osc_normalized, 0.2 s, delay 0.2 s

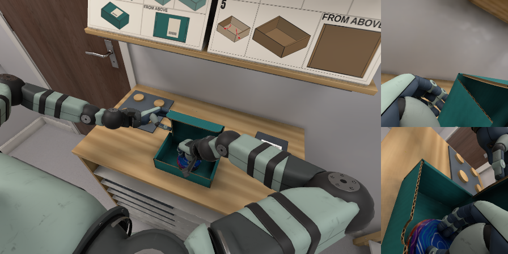R 424 -109 42, 1 1 -100, 53 85 1, 26, tips 13 23 103, 17 61 105, 4 62 105, -10 65 102. L 491 -26 137, 2 -94 -35, -100 -2 0, 36, tips 13 -12 104, 17 -61 104, 4 -60 104, -11 -60 102. Base. Camera 80 -249 645, 62 23 -75, 37 -93 2

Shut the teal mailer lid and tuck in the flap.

[0.000, 0.000, 0.000, 0.000, 0.000, 0.000, 0.15, 0.000, 0.000, 0.000, 0.000, 0.000, 0.000, 0.000, 0.000, 0.000, 0.000, 0.000, 0.000, -0.028, 0.222, 0.042, 0.000, 0.000, 0.000, -0.20, -0.003, -0.033, 0.004, 0.000, 0.000, 0.000, 0.000, 0.000, 0.000, 0.000, 0.000, 0.000, 0.000, 0.000, 0.000]
